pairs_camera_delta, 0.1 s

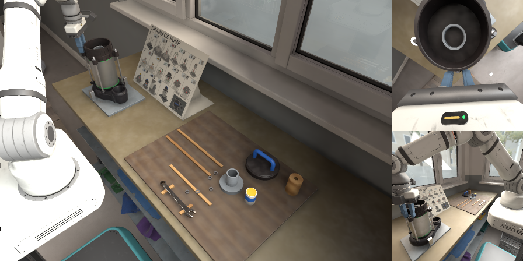R -502 -364 1234, 0 73 69, -6 69 -73, 21. Base. Camera 809, -1 -73 -68

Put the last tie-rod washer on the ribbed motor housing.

position x=+0 y=-19 z=-18 grip=+4 | base forward=+0 left=+0 turn_left=+0.0
